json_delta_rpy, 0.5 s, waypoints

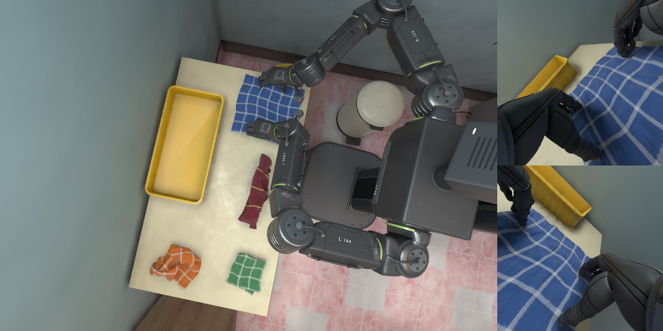R 511 -222 22, 1 0 -100, 100 -1 1, 74, tips 12 -4 105, 18 82 105, 3 83 105, -11 82 103, -23 82 89. L 507 -64 22, 1 0 -100, -99 12 -1, 72, tips 13 3 105, 17 -79 107, 4 -83 105, -11 -83 102, -23 -82 89. Base. Camera 499 146 995, 2 -7 -100, -96 -27 0

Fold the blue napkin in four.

{"right": {"position": {"x": 0.2, "y": 0.2, "z": -9.6}, "rotation": {"roll": 0.0, "pitch": 0.1, "yaw": 0.0}, "grip": 0.92, "thumb": {"thumb_x": 0.2, "thumb_y": -0.5, "thumb_z": 0.2}, "index": {"index_x": 0.0, "index_y": 0.4, "index_z": -0.3}, "middle": {"middle_x": 0.0, "middle_y": -0.7, "middle_z": 0.0}, "ring": {"ring_x": 0.0, "ring_y": 0.2, "ring_z": 0.0}, "little": {"little_x": 0.0, "little_y": 0.5, "little_z": 0.1}}, "left": {"position": {"x": -0.6, "y": -0.2, "z": -10.2}, "grip": 0.90, "thumb": {"thumb_x": 0.1, "thumb_y": 0.3, "thumb_z": 0.0}, "index": {"index_x": 0.1, "index_y": -3.4, "index_z": -1.1}, "middle": {"middle_x": 0.0, "middle_y": -0.4, "middle_z": 0.0}, "ring": {"ring_x": -0.1, "ring_y": 0.5, "ring_z": 0.0}, "little": {"little_x": -0.2, "little_y": -1.4, "little_z": -0.2}}, "base": {"forward": 0.0, "left": 0.2, "turn_left": 0.0}}
